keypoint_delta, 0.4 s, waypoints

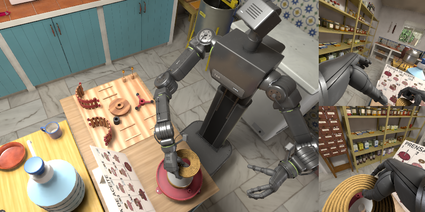R 157 913 315, 60 79 -15, -30 5 -95, 22, tips 13 15 104, 13 63 105, 6 37 53, -8 36 47, -19 35 43. L 364 743 235, -85 49 20, 29 12 95, 81, tips 13 10 103, 18 -89 104, 3 -89 105, -11 -90 102, -24 -88 86. Base. Camera 1960, 5 81 58, 100 -6 0

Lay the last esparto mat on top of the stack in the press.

R501570498490505487499503515t501515497i502485497m500500500r500500500l500500500 L500500500 B500500500
